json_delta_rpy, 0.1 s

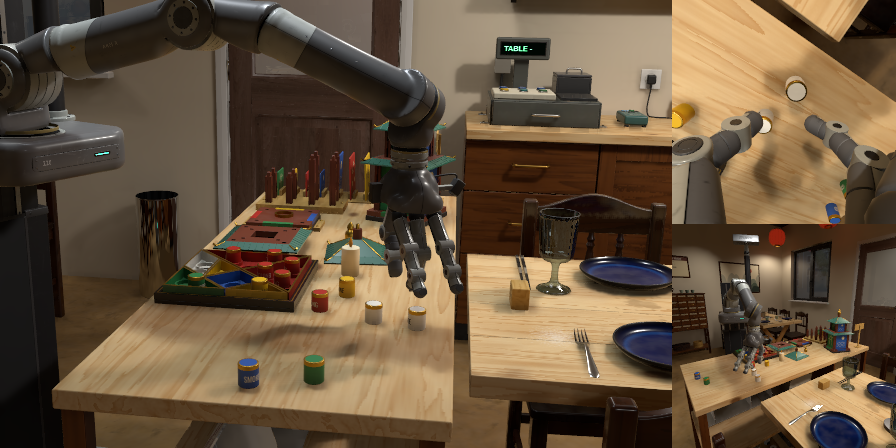R 783 189 97, -1 0 -100, 81 -59 0, 45, tips 0 -35 176, 30 125 156, 0 33 178, -30 125 157. Base. Camera 1417 -949 515, -54 80 -25, 83 56 2

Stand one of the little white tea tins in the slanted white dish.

{"arm": {"position": {"x": 5.2, "y": 1.5, "z": -7.9}}}
